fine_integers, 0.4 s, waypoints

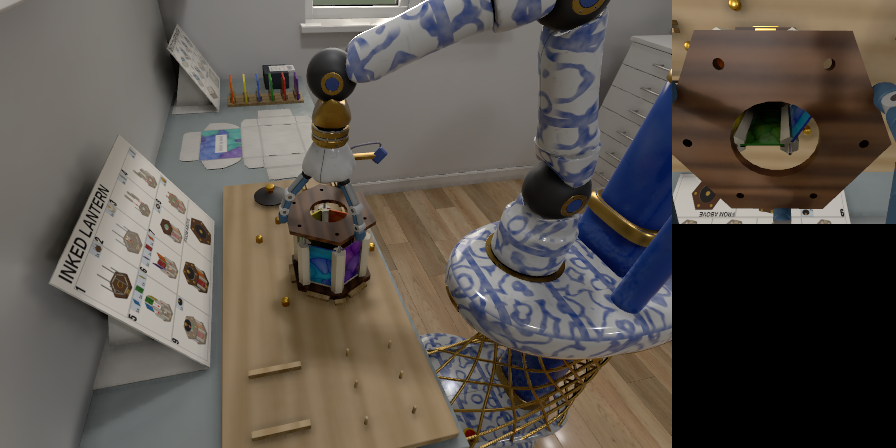R 478 -59 204, 1 0 -100, 47 88 1, 142, tips 0 -93 140, 71 39 145, -72 39 145. Base. Camera 584 487 639, -17 -75 -64, -98 19 3
47817,-5878,20423,7628,30366,109,14210,0,-9271,13993,7129,3929,14504,-7159,3913,14494,0,0,0

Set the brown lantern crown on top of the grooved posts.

46850,-8056,17700,7663,30406,-17,13958,0,-8343,14436,5440,3120,15001,-5524,3113,14995,8,-16,0
